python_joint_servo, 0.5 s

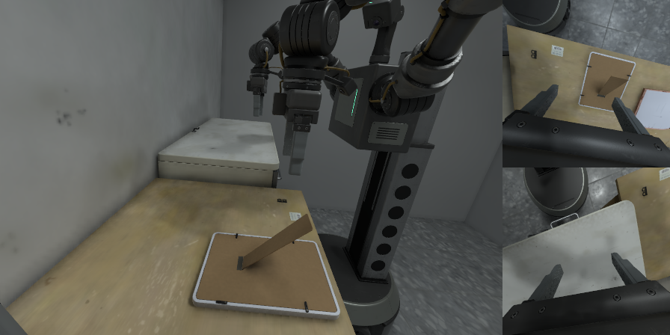R joints 139 -11 -131 92 -28 47 -149, 475 54 221, -4 7 -100, 12 99 7, 90. L joints -16 129 7 110 -64 30 125, 403 527 196, 0 0 -100, 0 100 0, 100. Torso joints 577. Camera 470 936 318, 2 -94 -34, -100 -4 8
right.servo_j([2.435, -0.192, -2.286, 1.603, -0.491, 0.827, -2.609])
right.gripper.move(0.090)
left.servo_j([-0.283, 2.249, 0.120, 1.922, -1.114, 0.529, 2.187])
left.gripper.move(0.100)
torso.move(0.577)

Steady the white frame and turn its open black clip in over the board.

right.servo_j([2.284, -0.105, -2.110, 1.662, -0.486, 0.642, -2.212])
right.gripper.move(0.070)
left.servo_j([-0.641, 2.203, 0.131, 1.630, -0.935, 0.457, 2.035])
left.gripper.move(0.089)
